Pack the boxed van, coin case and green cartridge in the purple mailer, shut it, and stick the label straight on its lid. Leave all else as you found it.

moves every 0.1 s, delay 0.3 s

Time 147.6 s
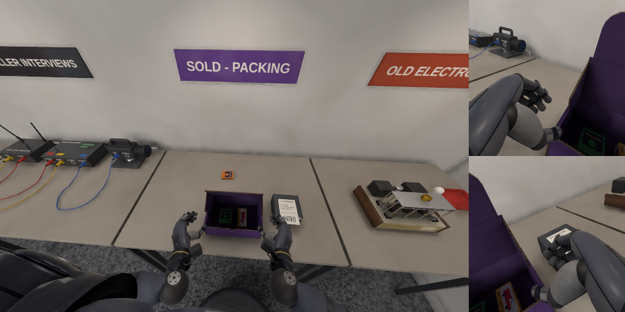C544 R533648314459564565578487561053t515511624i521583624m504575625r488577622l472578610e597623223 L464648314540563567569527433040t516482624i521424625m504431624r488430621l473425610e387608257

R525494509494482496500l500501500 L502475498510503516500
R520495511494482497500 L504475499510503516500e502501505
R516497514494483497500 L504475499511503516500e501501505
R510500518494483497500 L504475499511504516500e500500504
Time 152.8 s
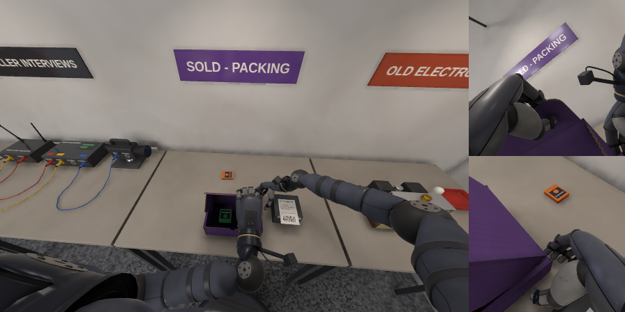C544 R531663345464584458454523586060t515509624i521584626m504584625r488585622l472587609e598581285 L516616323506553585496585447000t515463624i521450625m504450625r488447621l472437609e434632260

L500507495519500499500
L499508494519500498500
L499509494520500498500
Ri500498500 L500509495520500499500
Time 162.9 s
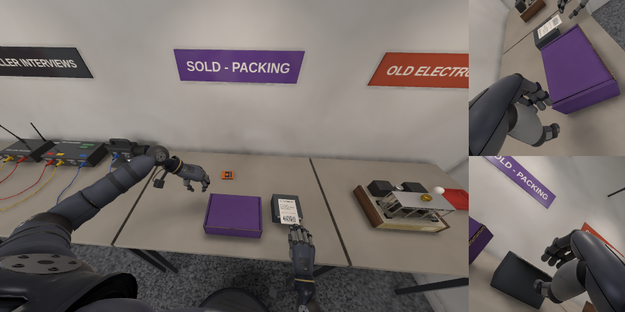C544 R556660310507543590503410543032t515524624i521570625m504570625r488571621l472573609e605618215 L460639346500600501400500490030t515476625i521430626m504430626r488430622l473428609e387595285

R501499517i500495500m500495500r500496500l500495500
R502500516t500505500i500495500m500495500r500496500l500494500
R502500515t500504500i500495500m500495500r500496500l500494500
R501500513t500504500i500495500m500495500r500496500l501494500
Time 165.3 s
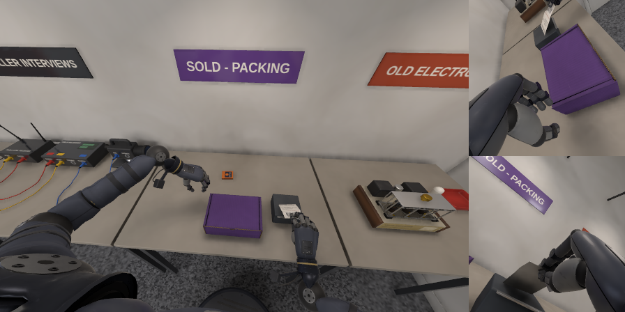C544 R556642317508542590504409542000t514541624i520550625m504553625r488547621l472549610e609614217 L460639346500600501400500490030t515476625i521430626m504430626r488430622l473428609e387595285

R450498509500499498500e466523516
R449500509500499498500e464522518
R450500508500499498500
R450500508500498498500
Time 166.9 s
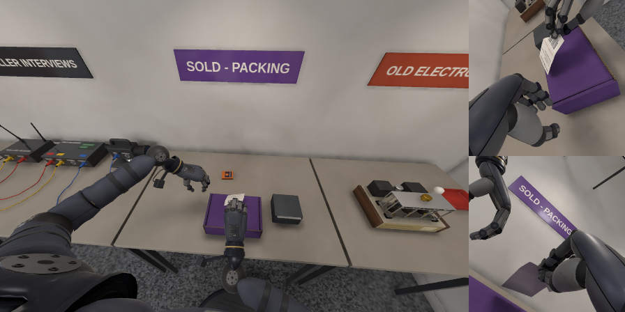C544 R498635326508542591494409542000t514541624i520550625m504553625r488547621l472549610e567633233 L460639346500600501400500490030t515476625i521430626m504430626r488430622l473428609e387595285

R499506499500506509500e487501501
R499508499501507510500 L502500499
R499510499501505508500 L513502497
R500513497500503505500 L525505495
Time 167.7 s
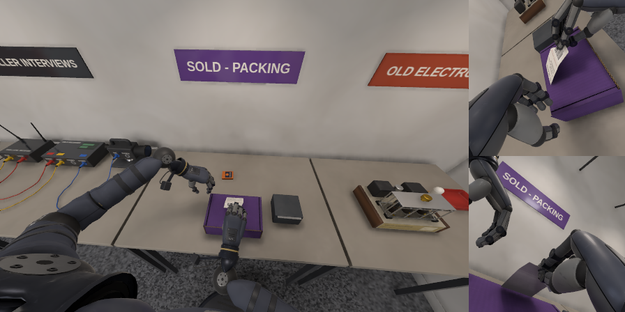C544 R498641325510542590514410541000t515540624i521550625m504553625r488546621l472549610e560633232 L470641344500600500400500490030t515476625i521430626m504430626r488430622l473428609e392599287

R499515493498500500500 L538511489
R499514494496500501500 L533512490
R500512496494500501500 L530513489
R500509497494500500500 L527514490
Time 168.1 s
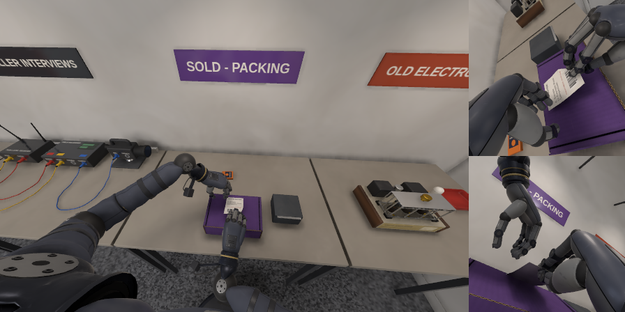C544 R498647322510543590514410541000t515540624i521550625m504553625r488546621l472549610e559633231 L486645340500600499400500490030t515476625i521430626m504430626r488430622l473428609e400605291

R500505499496500500500 L519513492
L511512495
L504512498
L501511501
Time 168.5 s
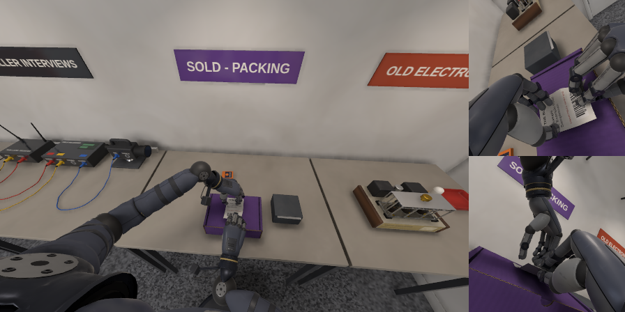C544 R497652320510550586515414548000t515540624i521550625m504552625r488548622l472549610e559634229 L498651336500600499400500490030t515476625i521430626m504430626r488430622l473428609e410612292

Rt502515495m501497499r500497498 L500507507
L501505512
Ri499496498m500498500r501495498 L501504514
L501504514
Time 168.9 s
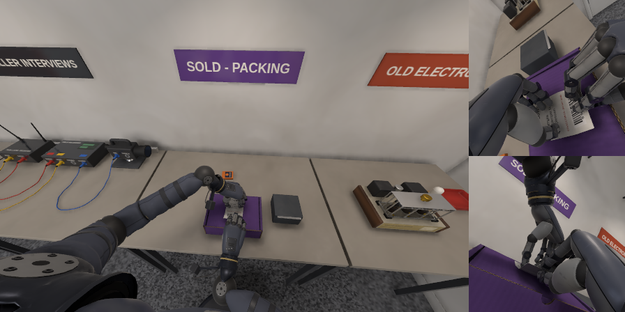C544 R497652321510550586515414549000t515539624i521549625m504552624r487549622l472549610e559634229 L500654336500600500400500490030t516476624i521430626m504430626r488430622l473428609e411613292

L499505512
R500501500 L499506509
Li500499500
Lt497500500m499498501
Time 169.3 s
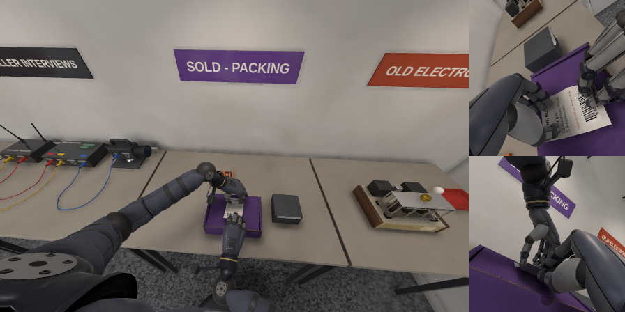C544 R497652321510550586515414548000t515540624i520549625m504552625r487548622l472549610e559634229 L501655341500600499400500490029t516476625i521431626m504432625r488430622l473428609e414612294

Lt496500500
hold
Rt501511496i500499499m500498499 Lm500497501
R501499502t500504499i500499500m500499500r500499499 L498507502t496500500
R501498503t500499500i500501500m500501500r500501500l500501500
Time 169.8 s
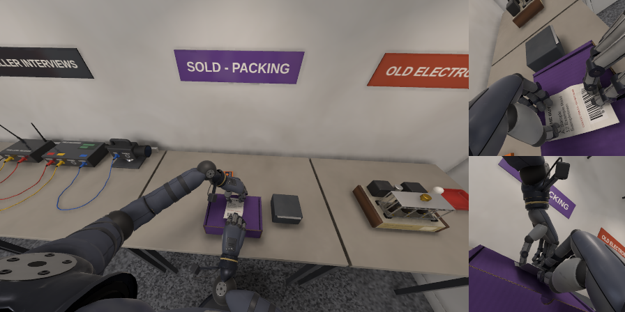C544 R497652321510550586515414548000t515540624i520550625m504552625r487548622l472549610e559634229 L501655343500600500400500490029t516476625i521431625m504432625r488430622l473428609e415612295

R501497504t500498500i500502501m500502500r500502500l500503500
R501496505t500497500i500506502m500504500r500504500l500504500
R500495506t500496500i500506501m500505500r500505500l500505500 Lm500497501
R500495505t500487500i500515500m500512500r500514500l500514500
R500497504t500480499i500516500m500515500r500517500l500516500
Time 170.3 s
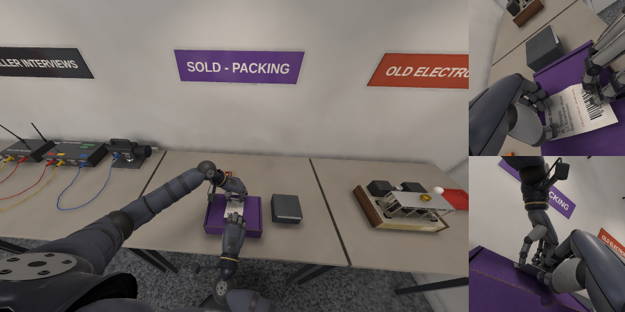C544 R498651322510550586515414548000t515537625i520550626m504553625r487549622l472551610e559634230 L501655343500600500400500490029t515475624i521431625m504431625r488430622l473428609e415612295

R500498503t501481498i500512499m500512500 Li499499500
R500499503t501486498i500508499r500510500l501509500 Lm499496502
R500500501t502492499l500506500
R499500495t502496500 Li500499500
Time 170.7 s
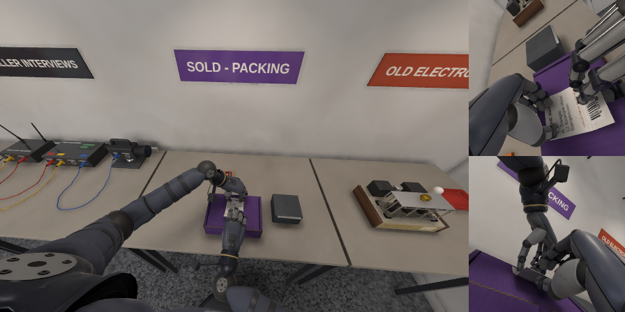C544 R498649323510550586515414548024t514526624i520564626m504565625r487562622l472564610e559634230 L501655343500600500400500490029t514475624i521431625m504431625r488430622l473428609e415612295

R498500488t501500500 Lt498501499
R497500483t501502501 Lt498500499
R498498481t500505501i501500500 Lm500496502
R499493486t499508501 Lt500501500m500497501
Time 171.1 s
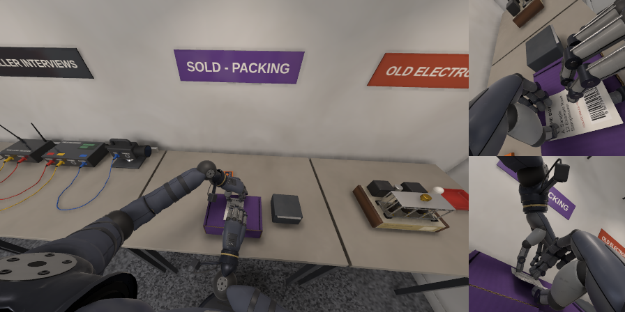C544 R498649322510550586515414548043t516513623i520572625m504571625r487572622l472573610e559634229 L501655343500600500400500490030t515476625i520430625m504431625r488430622l473428609e415612295

R500488492t499507501 Lt502496500i500502500m501500500
R500490497 Lt502491499i500504499m500502500
Rt500502500 Lt502490498i500505499
hold
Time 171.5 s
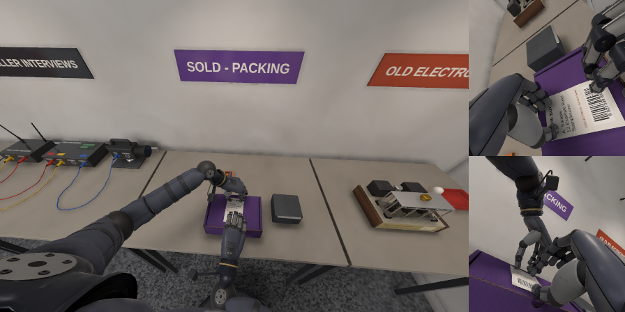C544 R497646315509550586515414548037t515519624i521572625m504571625r487572622l472574610e560634225 L501655343501600500400501490030t514476624i521430625m504431625r488430622l473428609e415612295

Lt501497499i500501500
Lt500508502i500496501m500498501
Li501494502m500497502
Lm500496502
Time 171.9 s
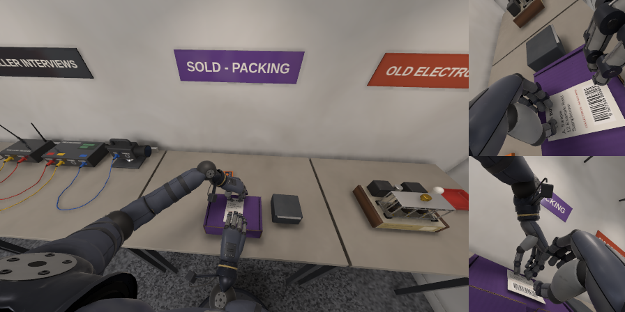C544 R497645315509550586515414548034t515522624i521572625m504571625r487572622l472574610e560634224 L501655343501600500400501490018t515467622i521435624m504433624r488430622l473428609e415612295

R500501502 Lt499507502i501494502
Lt499507502i500494502m500496502
Li500494501
Lt499507501i500493501
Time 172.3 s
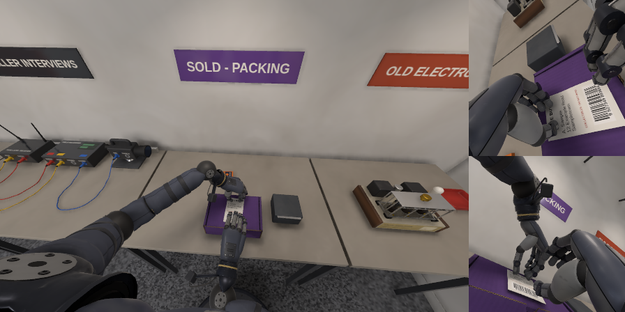C544 R497645315510550586515414548034t515522624i521572625m504571625r487572622l472574610e561634224 L501655343501600500400501490024t516472623i521433625m504432625r488430622l473428609e415612295

Lt499507501
R501500505497499499500 Lt499507501
R502501512493498499500 Lt499507501
R504501520489497498500 Lm500496501
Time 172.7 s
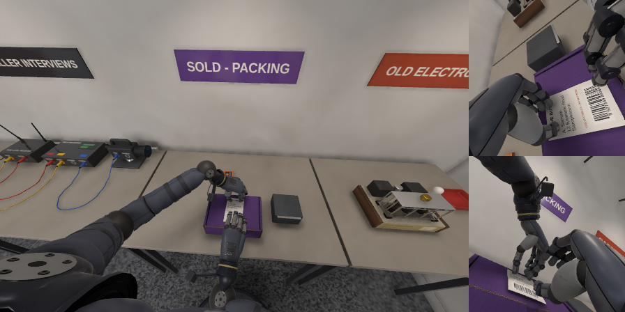C544 R497645315510550586515414548034t515522624i521572625m504571625r487572622l472574610e560634225 L501655343501600500400501490027t515474624i521431626m504431625r488430622l473428609e415612295

R505501526486496497500
R506501531485495497500e504499516
R505503533488496498500 Li500496500
R504506530492497499500
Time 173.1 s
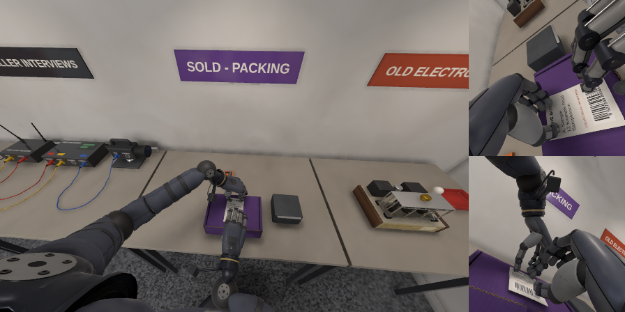C544 R498645321508560580511420559034t515522624i521572625m504571625r487572622l472574610e561634227 L501655343500600500400500490030t515476625i521430626m504431625r488430622l473428609e415612295

R503509523 Li500497500
R502511515
R501514508 Lt500503500i500500501
R501512501 Li500501500
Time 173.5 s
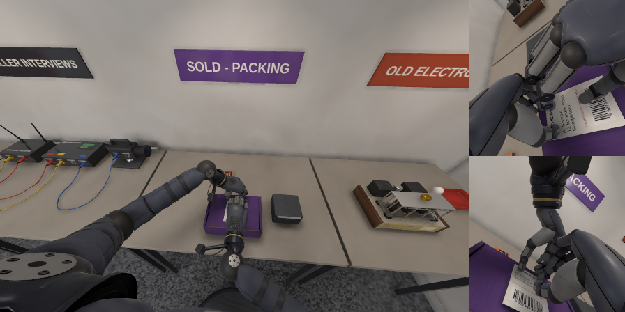C544 R500647333506571570506429571034t515522624i521572625m504571625r487572622l472574610e561633234 L501654343500600500400500490033t514477625i521428626m504430625r488430622l473428609e415612295

R500507492 Lt500501500
R499505485 Lt501500500i500502500
R499503481t499494501
R499503481t499492501 Lt501499500i500503500
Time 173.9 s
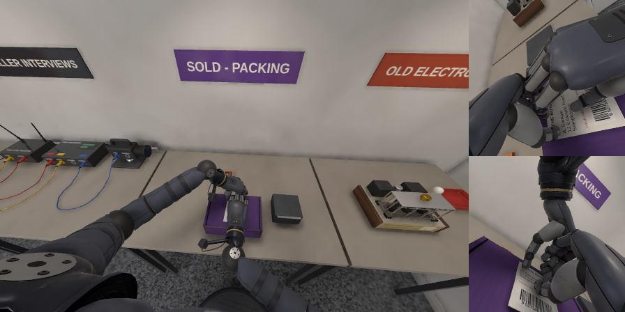C544 R500651335506571571506429570030t515526624i521572625m504571625r488572621l472574610e561633234 L501654343500600500400500490035t514479625i521428626m504430625r488430622l473428609e415612295

R499503482t499491502 Lt501498500m499498502
R498503482t499491502 Lt501497500
R498503482t499491501e504500490 Li500504499
R499503486t500491501 Lt502496500
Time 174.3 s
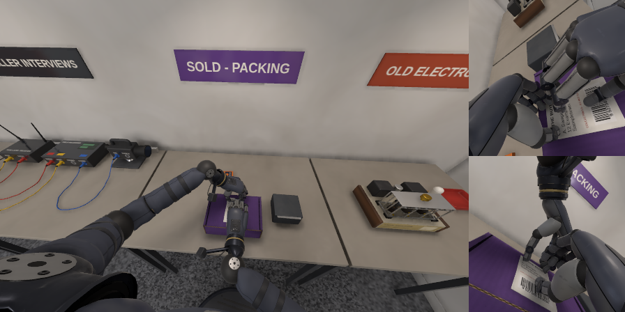C544 R499652327506571570506429570030t515526624i521572625m504571625r487572621l472574610e562634229 L501654343501600500400501490035t514479625i521428626m504430625r488430622l473428609e415612295

Rt500490501 Lt502496500i500501500
Lt502496500i500499500m500499501
Rt499489501 Lt502496500
Lt502496500i500499500
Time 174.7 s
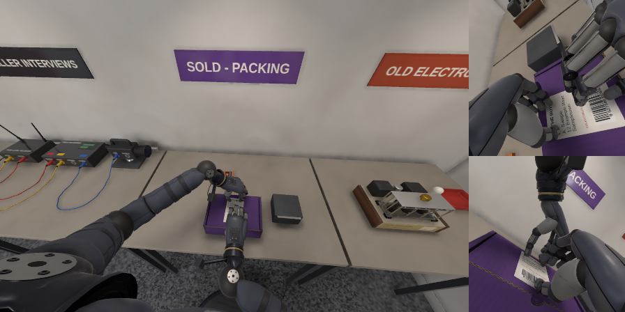C544 R499652322506571571506429570031t515525624i521572625m504571625r487572621l472574610e563634226 L501655343501600500400501490032t514478625i521432625m504430626r488430622l473428609e415612295

R500496499t499485501i500503500m500503500r500503500l500503500 L498501500t501502500i500495501m500493501r500495500l500495500
R500484499t500484501 L499490499t501503499i500495500
R509477497t500486500 L494479499500500500500t500505499i500496500m500493500
R524477493t500501500 L484472500501498499500t499503500m500499499
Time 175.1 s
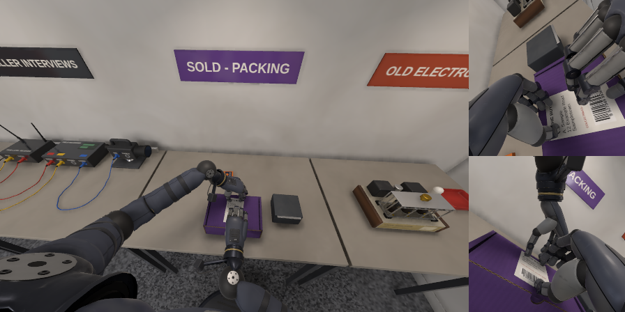C544 R498651321506571570506429571036t515521625i521572625m504572625r487573621l472574610e563634226 L501654343500600500400500490031t516476625i521430625m504429626r488429622l473427609e414612295

R539483490t500508499e535494488 L471476499500496499500m500502499
R548489490t500509500e544491487 L459484499500494500500
R551493491e546488485 L453490500500493500500
R550494491e545484484 L451493500499493500500m500501500
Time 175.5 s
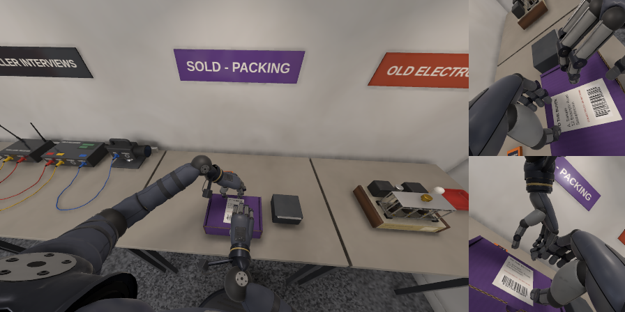C544 R508642318506571570506430571046t515513625i521575625m504574625r487575621l472576610e571633222 L494645342501600500401501488041t515480624i521426625m504424625r488425622l473423609e408608294

R542495491e538483486 L452493500499493500500e466482478
R532496493e528486490 L454492500500493500500
R519498496 L461494500500494501500
R508499499 L471495500500496501500
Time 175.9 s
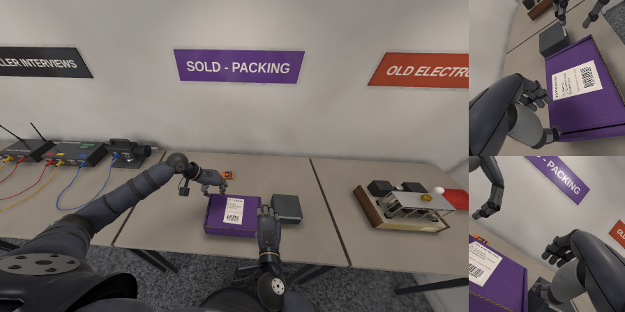C544 R528640314506571570506430571040t515519625i521575625m504574625r487575621l472576610e590627215 L474641342501600500403501477040t515481625i521426625m504425625r488425622l473423609e392601286

L482498500499498500500
L493499501500499500500
L499500500
hold
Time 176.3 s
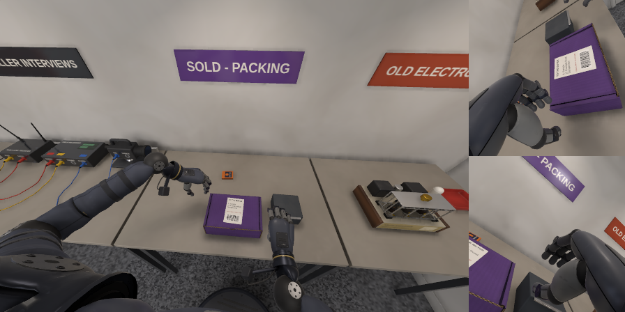C544 R533639314506571570506429571040t515519625i521575625m504574625r487575621l472576610e595624214 L461639342501600500404501471040t515481625i521426625m504426625r488425622l473423609e383594280

hold
hold
hold
R500500499
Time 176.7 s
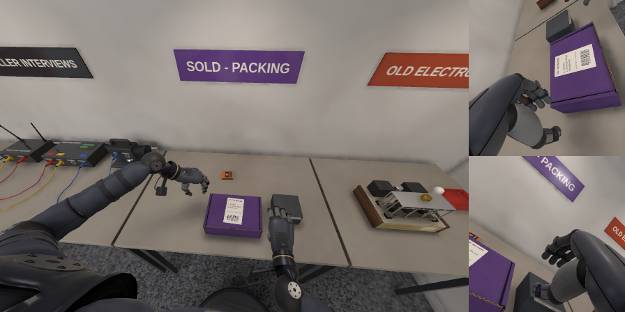C544 R533639314506571570506429571040t515519625i521575625m504574625r487575621l472576610e594624214 L460639342501600500404501471040t515481625i521426625m504426625r488425622l473423609e383594280

hold
L500500500
hold
hold
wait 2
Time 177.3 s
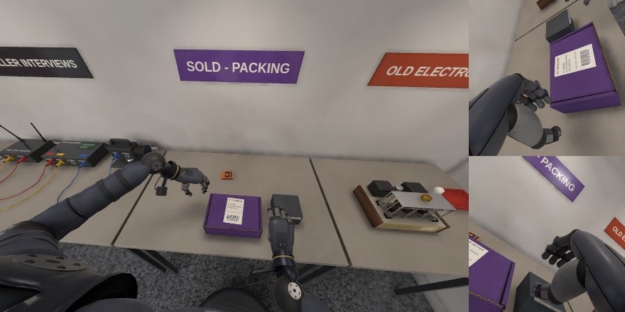C544 R533639313506571570506429571040t515519625i521575625m504574625r487575621l472576610e594624213 L460639342501600500404501471040t515481625i521426625m504426625r488425622l473423609e383594280

hold
hold
hold
hold
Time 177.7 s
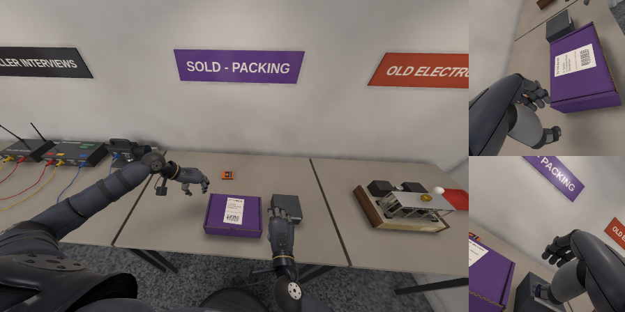C544 R533639313506571570506430571040t515519625i521575625m504574625r487575621l472576610e594624213 L460639342501600500404501471040t515481625i521426625m504426625r488425622l473423609e383594280

hold
hold
hold
hold
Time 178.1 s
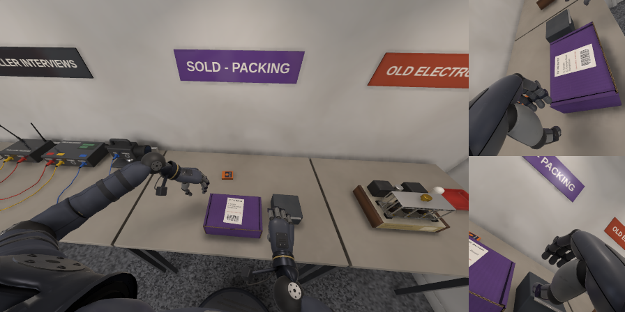C544 R533639313506571570506429571040t515519625i521575625m504574625r487575621l472576610e594624213 L460639342501600500404501471040t515481625i521426625m504426625r488425622l473423609e383594280

done
